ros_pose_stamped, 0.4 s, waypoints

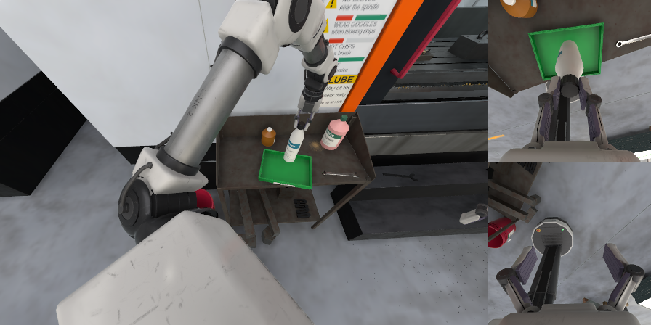R 565 -248 348, 0 0 -100, 0 -100 0, 96. L 633 289 281, -1 0 -100, 44 -90 0, 27. Camera 108 55 747, 40 44 -81, 74 -67 0
right_pose: {position: {x: 0.5649, y: -0.2479, z: 0.3476}, orientation: {x: 1.000, y: 0.000, z: -0.001, w: 0.002}}
right_gripper: {position: 0.0960}
left_pose: {position: {x: 0.6330, y: 0.2888, z: 0.2814}, orientation: {x: -0.974, y: -0.228, z: 0.007, w: 0.000}}
left_gripper: {position: 0.0274}

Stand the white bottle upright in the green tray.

right_pose: {position: {x: 0.5641, y: -0.2481, z: 0.3479}, orientation: {x: 1.000, y: 0.000, z: 0.000, w: 0.000}}
left_pose: {position: {x: 0.6658, y: 0.2524, z: 0.2741}, orientation: {x: -0.972, y: -0.237, z: 0.000, w: 0.001}}
left_gripper: {position: 0.0000}
